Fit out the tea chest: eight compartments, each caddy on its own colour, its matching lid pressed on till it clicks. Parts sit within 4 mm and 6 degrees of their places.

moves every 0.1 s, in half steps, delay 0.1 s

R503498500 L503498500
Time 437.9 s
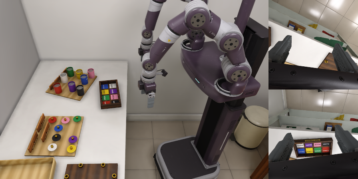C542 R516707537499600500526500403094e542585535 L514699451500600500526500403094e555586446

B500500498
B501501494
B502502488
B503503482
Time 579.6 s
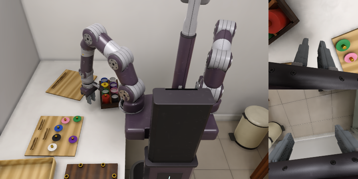C542 R611743509500600501400500501094e603620486 L428746490501600500440501420024e448625474

L427518434
L437514443
L454510461
L470506474
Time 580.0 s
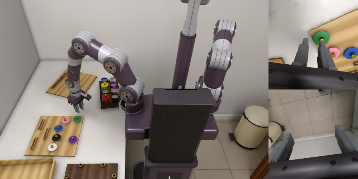C542 R611743509500600501400500501094e603620486 L413749478500600500440500420024e440629466

L486502485
hold
hold
hold
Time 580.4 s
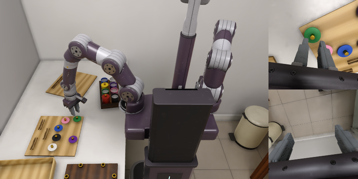C542 R611743509500600501400500501094e603620486 L410750475500600500440500420024e439630465

L502514501
L502532501
L503546502
L502550501
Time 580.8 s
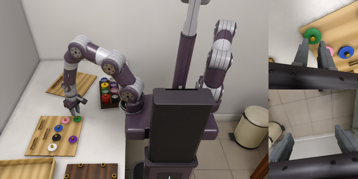C542 R611743509500600501400500501094e603620486 L410755476500600500440499420024e436635467

L503540500
L501526498
L501512498
hold
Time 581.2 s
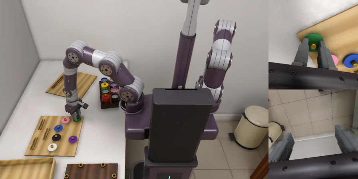C542 R611743509500600501400500501094e603620486 L410763476500600499440499420024e433640468

hold
L503498500500500500476
hold
hold
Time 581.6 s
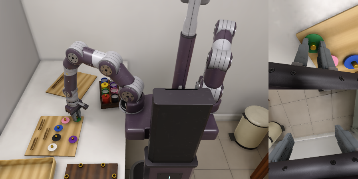C542 R611743509500600501400500501094e603620486 L411763476500600500440499420012e433640468

hold
L501496498
L501482498
L505464503
L520452524
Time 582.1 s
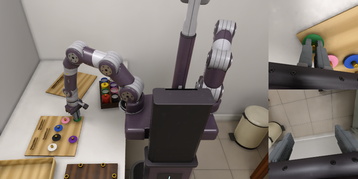C542 R611743509500600501400500501094e603620486 L411761476500600500440499420011e435637467

L539448545
L555452564
L563458574
L565462578
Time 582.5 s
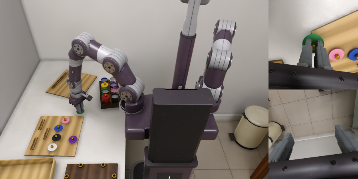C542 R611743509500600501400500501094e603620486 L419751486499600499440499420011e445628475

L567462582
L567464582
L569466583
L569470583
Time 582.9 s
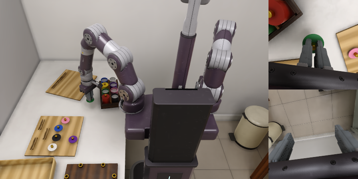C542 R611743509500600501400500501094e603620486 L433743504499600499440499420011e458623484

L567472579
L560476571
L551480563
L537488545
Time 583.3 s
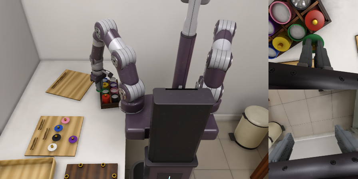C542 R611743509500600501400500501094e603620486 L447738520499600499440499420011e467621490

L525492530
L512496514
hold
hold
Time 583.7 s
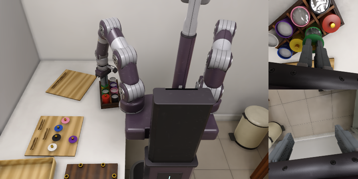C542 R611743509500600501400500501094e603620486 L451737526500600500440500420011e470621492

hold
hold
L501512498
L501526498
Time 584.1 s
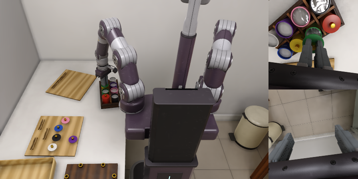C542 R611743509500600501400500501094e603620486 L451737526500600500440500420011e469621492

L501540498
L500544500
L500538497502500501500
L501526496
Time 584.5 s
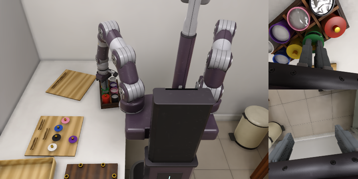C542 R611743509500600501400500501094e603620486 L452746526500600499440500420011e467627496

L501520498
L501518498
L501520498
L501526498
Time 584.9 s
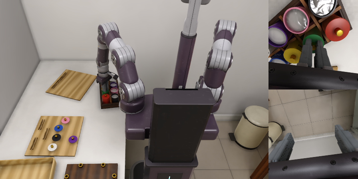C542 R611743508500600501400500501094e603620486 L451749525500600500440500420011e466630498

L501528498
L501526498
L501516498
L501502498
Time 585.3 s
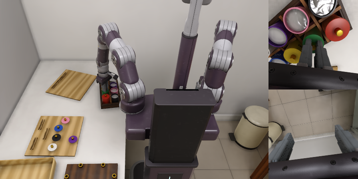C542 R611743508500600501400500501094e603620486 L451749525500600500440500420011e466630498

L501492498
L501486498
L501484498
hold
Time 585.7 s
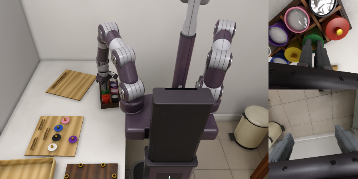C542 R611743509500600500400500501094e603620486 L451748526500600500440500420011e467629497

hold
hold
L500506497
L500510497
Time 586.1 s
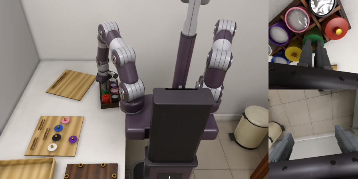C542 R611743509500600501400500501094e603620486 L451748525500600500440500420011e467629497

L501508498
L501502498500500500512
L501500498
hold
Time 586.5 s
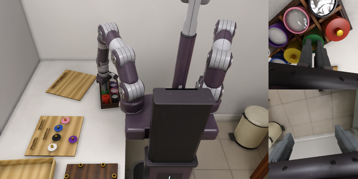C542 R611743509500600501400500501094e603620486 L451749526500600500440500420023e466630498

hold
L501496498
L501482498
L497466493
L479460471
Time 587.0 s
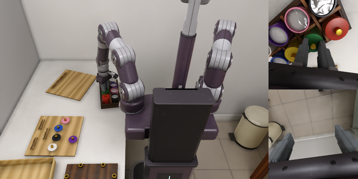C542 R611743509500600501400500501094e603620486 L451746525500600500440500420023e467627496

L460466445
L445482425
L436498413
L432508406
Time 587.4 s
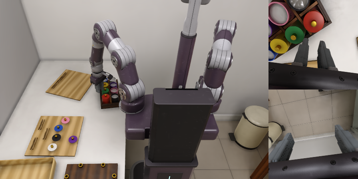C542 R611743509500600501400500501094e603620486 L442741513500600500440500420023e463623489

L432510406
L435510408
L434510407
L432510406
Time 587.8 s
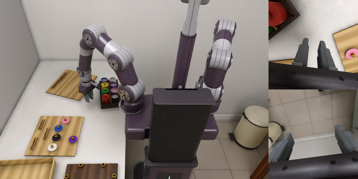C542 R611743509500600501400500501094e603620486 L426744492500600501440501420023e450624475

L432510406
L434510407
L432510408
L432510408
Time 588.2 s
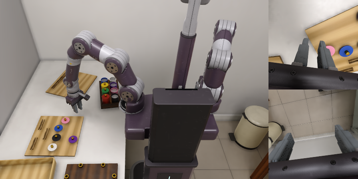C542 R611743509500600501400500501094e603620486 L413746475500600501440501420023e443626465

L432512406
L432512406
L434510410
L441508417
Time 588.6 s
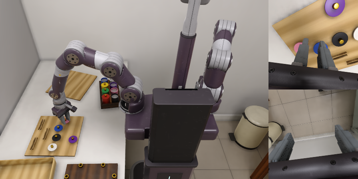C542 R611743509500600501400500501094e603620486 L396749453500600500440500420023e433633450

L449508430
L462504449
L477502467
L490500483
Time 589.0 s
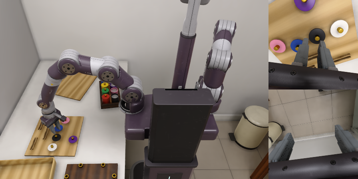C542 R611743508500600501400500501094e603620486 L388750442500600500440500420023e430636444

hold
hold
L502498501500500500500
hold
hold
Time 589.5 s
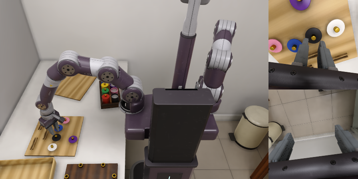C542 R611743509500600501400500501094e603620486 L387750441500600500440500420023e429637443

L501514498
L501532498
L500544500
L500548500
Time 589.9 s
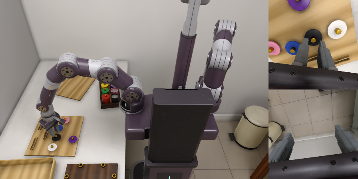C542 R611743509500600501400500501094e603620486 L387756441500600500440500420023e427642442

L500540500
L501526498
L503510500
hold
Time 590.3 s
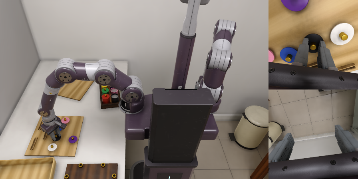C542 R611743509500600501400500501094e603620486 L387763441500600500440500420023e425647442

hold
L500498500500500500476
hold
L503498500
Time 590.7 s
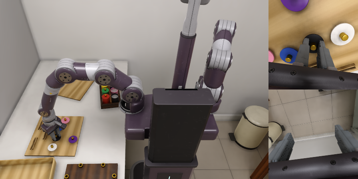C542 R611743509500600501400500501094e603620486 L387763441500600500440500420012e425647442

L503498500
L503496500
L503480502
L508462506
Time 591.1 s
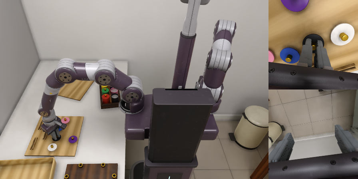C542 R611743509500600501400500501094e603620486 L387762441500600500440500420012e425646443

L532454525
L555454546
L573460563
L580468574
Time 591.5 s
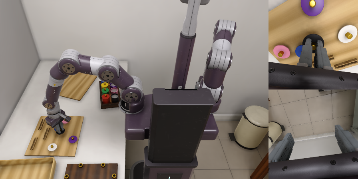C542 R611743509500600501400500501094e603620486 L397752450499600499440499420012e432635448

L585474577
L588476577
L588476577
L588478577
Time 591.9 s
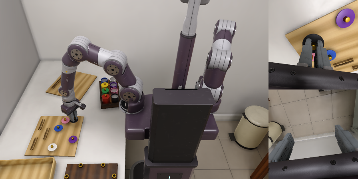C542 R611743509500600501400500501094e603620486 L413748464499600499440499420012e439628457

L588478577
L588476577
L586478575
L588478577
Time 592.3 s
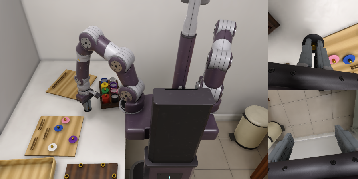C542 R611743509500600501400500501094e603620486 L431743480499600499440499420012e451621468

L586480575
L586482575501500498500
L586482575
L585484577
